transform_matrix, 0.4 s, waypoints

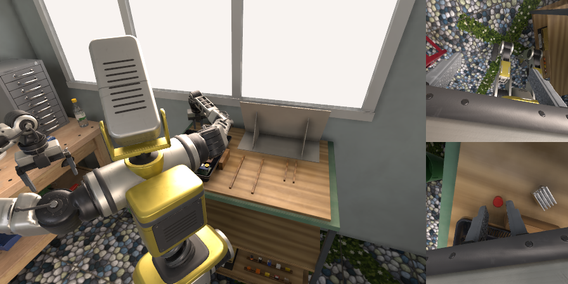R 559 -495 74, 16 -8 -98, -47 -88 0, 30. L 290 230 278, 0 0 -100, 0 -100 0, 110. Base. Camera -480 136 768, 68 -48 -56, -60 -80 -5
right matrix: 0.869 -0.470 0.157 0.559 -0.463 -0.883 -0.079 -0.495 0.176 -0.004 -0.984 0.074; gripper: 0.030
left matrix: 1.000 0.001 0.003 0.290 0.001 -1.000 0.000 0.230 0.003 0.000 -1.000 0.278; gripper: 0.110
base: 0.000 0.000 0.000

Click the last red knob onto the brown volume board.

right matrix: 0.869 -0.470 0.154 0.560 -0.462 -0.883 -0.087 -0.498 0.177 0.005 -0.984 0.033
left matrix: 1.000 0.001 0.005 0.290 0.001 -1.000 0.001 0.230 0.005 -0.001 -1.000 0.278
